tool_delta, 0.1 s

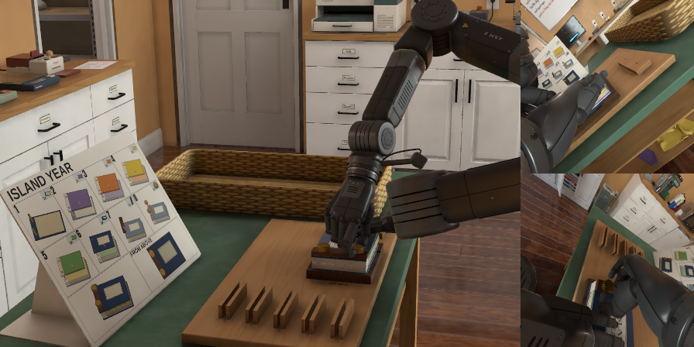R 163 597 1411, 0 100 0, -50 0 -86, 18, tips 17 24 106, 17 70 108, 7 44 74, -10 41 66, -22 39 60. L 239 645 1497, -25 96 13, 84 29 -46, 30, tips 55 -104 75, 27 -144 97, 4 -153 102, -17 -145 98, -40 -122 85. Base. Camera 667, -1 29 96, 100 3 0

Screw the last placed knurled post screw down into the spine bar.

R500499500500500469501t499499500i500500500m500500499r500500499l500500500 L500501502498500500497t500500500i500500500m501506506r500500500l500499500
